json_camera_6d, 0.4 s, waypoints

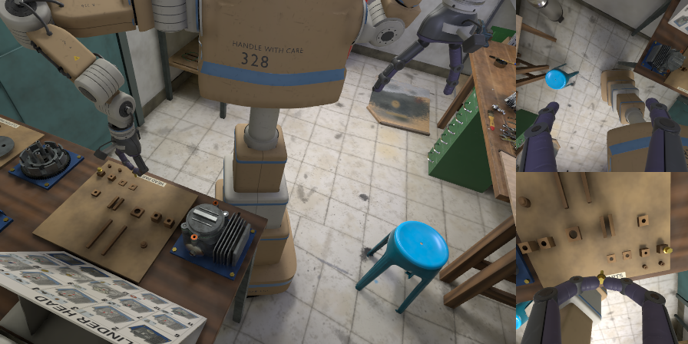R -359 -3 897, -11 66 74, -80 -50 33, 4, tips 0 -11 130, 0 9 131. L 306 -166 604, -10 66 74, -99 0 -13, 126, tips 0 75 146, 0 -74 147. Base. Camera 790, 10 -66 -74
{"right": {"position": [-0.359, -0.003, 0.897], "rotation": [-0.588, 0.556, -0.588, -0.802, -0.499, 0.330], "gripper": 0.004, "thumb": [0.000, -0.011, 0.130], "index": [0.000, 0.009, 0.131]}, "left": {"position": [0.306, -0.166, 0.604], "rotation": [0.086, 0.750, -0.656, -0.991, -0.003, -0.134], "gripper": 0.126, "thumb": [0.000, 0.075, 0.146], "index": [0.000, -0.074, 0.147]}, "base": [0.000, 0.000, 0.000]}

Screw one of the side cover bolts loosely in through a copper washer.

{"right": {"position": [-0.277, 0.009, 0.865], "rotation": [0.025, 0.745, -0.667, -0.994, -0.050, -0.093], "gripper": 0.000, "thumb": [0.000, -0.004, 0.125], "index": [0.000, -0.003, 0.123]}, "left": {"position": [0.306, -0.167, 0.604], "rotation": [0.086, 0.750, -0.655, -0.991, -0.004, -0.134], "gripper": 0.126, "thumb": [0.000, 0.075, 0.146], "index": [0.000, -0.074, 0.147]}, "base": [0.000, 0.000, 0.000]}
